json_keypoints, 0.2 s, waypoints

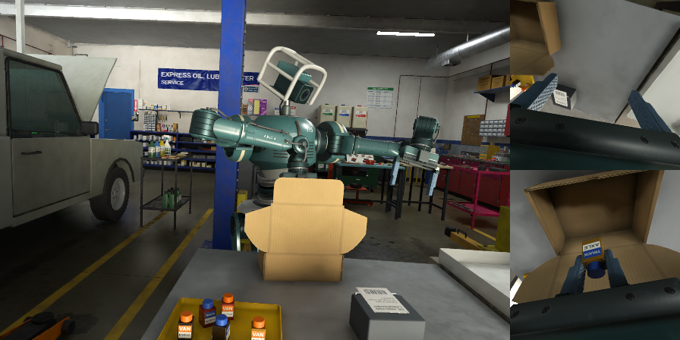R 391 -119 996, 24 -6 -97, 21 98 0, 30. L 493 227 1088, 14 -31 -94, 42 88 -23, 110. Base. Camera 1301 -643 1243, -92 38 -12, 37 93 5
{"right": {"points": [361.8, -112.8, 1111.7, 385.7, -143.8, 995.6, 396.3, -95.1, 995.5]}, "left": {"points": [476.6, 264.0, 1200.6, 520.2, 284.0, 1072.9, 465.8, 169.7, 1102.5]}, "base": [0.0, 0.0, 0.000]}

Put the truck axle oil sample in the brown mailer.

{"right": {"points": [365.0, -73.8, 1075.0, 398.8, -99.5, 960.6, 404.2, -55.8, 960.8]}, "left": {"points": [476.5, 264.0, 1200.6, 520.1, 283.9, 1072.9, 465.7, 169.7, 1102.6]}, "base": [-0.1, 0.1, 0.000]}
